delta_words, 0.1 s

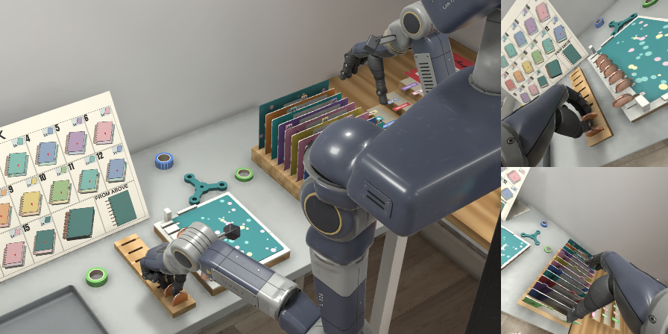R 267 922 1446, 0 100 0, -59 0 81, 96, tips 15 -12 123, 21 106 124, 4 106 125, -13 107 122, -28 104 102. L -123 1211 1138, -1 100 0, 59 0 -81, 12, tips 15 -33 124, 23 -60 125, 6 -60 126, -10 -40 66, -22 -39 60. Base. Camera 2049, 2 62 78, 100 -3 0

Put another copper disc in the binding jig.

L right 0 close 10t500496500i500504500m500506499r500500500l500500500 B500500500
